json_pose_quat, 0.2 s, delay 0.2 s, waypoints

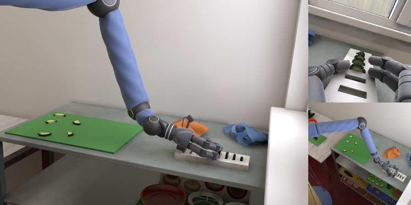R -265 -1120 43, -71 -66 -24, -70 69 19, 39, tips 0 -32 159, 15 28 160, -15 31 160. Base. Camera -1106 -301 515, 82 -51 -26, -52 -85 5
{"arm": {"position": [-0.265, -1.120, 0.043], "rotation": [0.595, 0.358, -0.700, 0.167], "gripper": 0.039, "thumb": [0.000, -0.032, 0.159], "index": [0.015, 0.028, 0.160], "middle": [-0.015, 0.031, 0.160]}, "base": [0.000, 0.000, 0.000]}

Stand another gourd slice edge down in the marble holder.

{"arm": {"position": [-0.265, -1.120, 0.048], "rotation": [0.595, 0.357, -0.701, 0.165], "index": [0.015, 0.031, 0.160]}, "base": [-0.001, 0.000, -0.001]}
